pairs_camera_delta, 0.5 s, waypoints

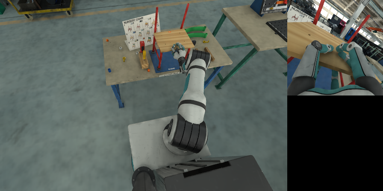R 290 -445 1098, -18 -90 40, 90 1 44, 21, tips 0 -21 144, 17 -6 143, 13 10 143, -11 14 143, -18 -3 144. Base. Head -12 62. Camera 1033, 0 -47 -88

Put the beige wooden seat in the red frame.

position x=+0 y=+0 z=-1 rotation rx=+0.9 ry=+0.3 rz=+0.4 grip=-1 thumb thumb_x=+0 thumb_y=+1 thumb_z=+1 index index_x=+1 index_y=+0 index_z=+0 middle middle_x=-3 middle_y=+4 middle_z=+1 ring ring_x=+1 ring_y=+0 ring_z=+0 little little_x=+2 little_y=-2 little_z=+0 | head pan=+0.1 tilt=+0.0
